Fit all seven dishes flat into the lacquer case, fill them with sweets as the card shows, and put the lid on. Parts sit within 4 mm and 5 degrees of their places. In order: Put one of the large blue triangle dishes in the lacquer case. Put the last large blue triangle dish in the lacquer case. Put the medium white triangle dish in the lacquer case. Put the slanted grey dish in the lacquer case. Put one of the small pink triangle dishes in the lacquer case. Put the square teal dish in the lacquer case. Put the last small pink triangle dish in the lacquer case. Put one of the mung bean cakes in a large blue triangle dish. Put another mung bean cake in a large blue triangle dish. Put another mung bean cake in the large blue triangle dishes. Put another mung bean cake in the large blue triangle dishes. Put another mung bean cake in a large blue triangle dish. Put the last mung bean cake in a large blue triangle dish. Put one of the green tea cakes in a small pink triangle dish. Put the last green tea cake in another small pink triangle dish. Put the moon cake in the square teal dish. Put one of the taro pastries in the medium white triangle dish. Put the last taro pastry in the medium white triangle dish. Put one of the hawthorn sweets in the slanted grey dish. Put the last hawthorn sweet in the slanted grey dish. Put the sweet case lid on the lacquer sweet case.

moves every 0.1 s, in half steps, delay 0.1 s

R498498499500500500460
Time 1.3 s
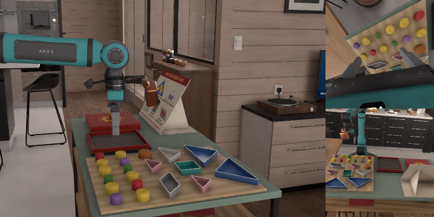C513 R469580520500600500489500599110

R504498505500502500460
R514498515500504500460
R537498534500508500460
R563498557500512500460
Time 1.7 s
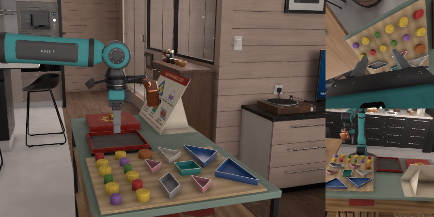C513 R470580521500600500491500600070

R590498581500518500460
R610500598500522500467
R622500609500526500500
R627502612501528498500
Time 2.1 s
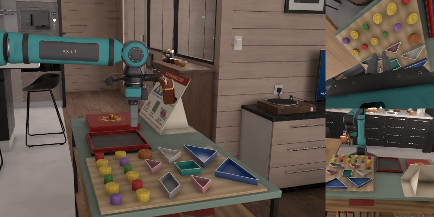C513 R487580536500600500502500600014

R627504615501528498500
R627508615501528498500
R627512615501526498500
R627518615500526500500
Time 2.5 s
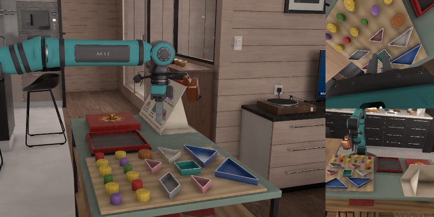C513 R505581552500600500516500599014

R627524612500526500500
R627532612500526500500
R623544610501526498500
R621558606501526498500
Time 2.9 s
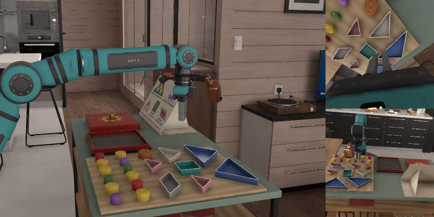C513 R528586572500600499532501595014

R611576599501524498500
R599596585501522498500
R576602566503516500500
R550598543503512500500
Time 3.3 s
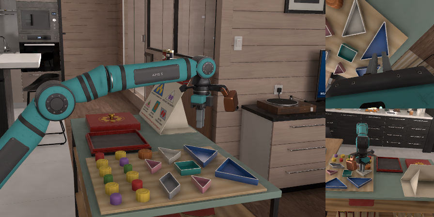C513 R545601587500600500544500590014

R528578522
R511556508
R503532502
hold
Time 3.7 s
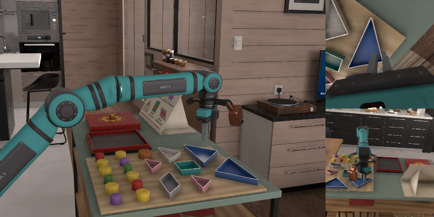C513 R549612590500600500546500589014

R498504499
hold
hold
hold
hold
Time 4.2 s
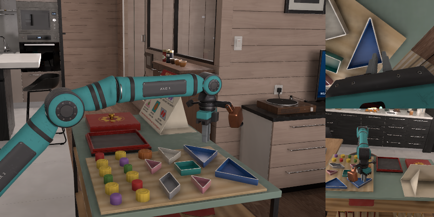C513 R549613591500600501546500589014

hold
R498494496
R496492495
hold
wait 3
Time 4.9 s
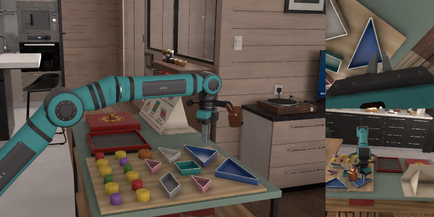C513 R549612590500600501546499589014

R501512498
R501526498
R501546498
R501554498
R498548499
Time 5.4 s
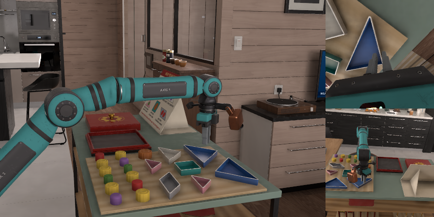C513 R549617590500600500546500589014

R498534499
hold
hold
hold
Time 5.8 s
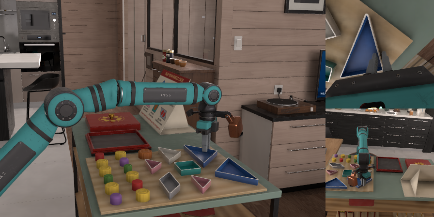C513 R549623590500600501546499589014

R498498499500500500486
hold
hold
hold
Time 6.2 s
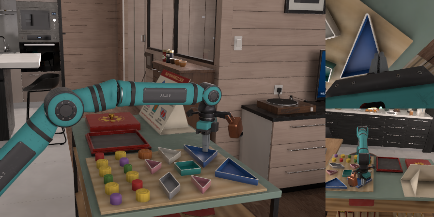C513 R549623590500600500546500589003

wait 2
R498482496
R494464498
R477434505
R451414514
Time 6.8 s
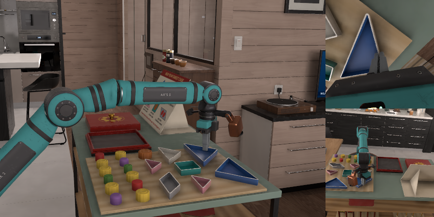C513 R549619591500600501546499589003

R408418530
R371440541
R344464551
R332482553
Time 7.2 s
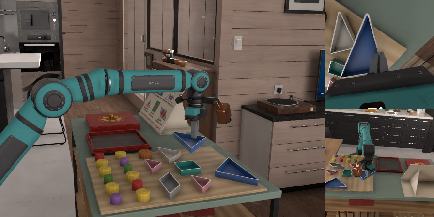C513 R532609597500600501546499589003

R330492556499500502500
R330494556
R329494555
R329494555
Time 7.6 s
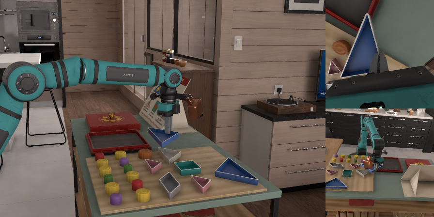C513 R505608606500600500546500589003

R330496553
R330496556
R330496556
R330496556
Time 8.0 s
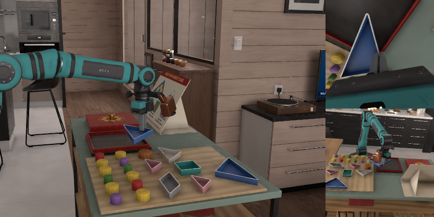C513 R478608615500600500546500589003

R334500554
R342506550
R367516543
R398522533
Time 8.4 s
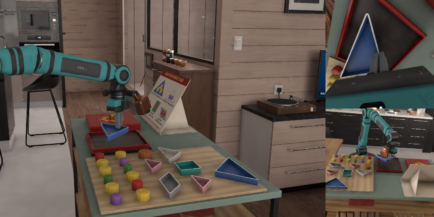C513 R452610624500600500546500589003

R436524521
R466522510
R485512504
hold
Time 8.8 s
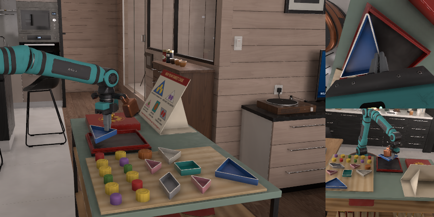C513 R444614627500600500546500589003

hold
hold
R500498497
R500502497
R501506496
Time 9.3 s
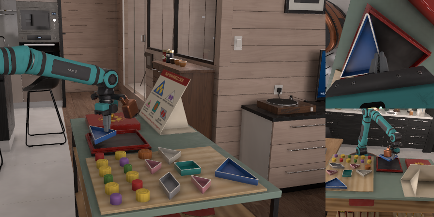C513 R444614627500600500546500589003

R500508497
R500510497
R497510498
R497512498
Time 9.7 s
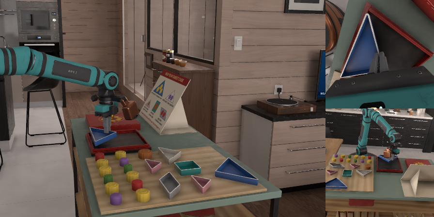C513 R444616627500600500546500589003

R497512498
R497512498
R497512498
R495510497
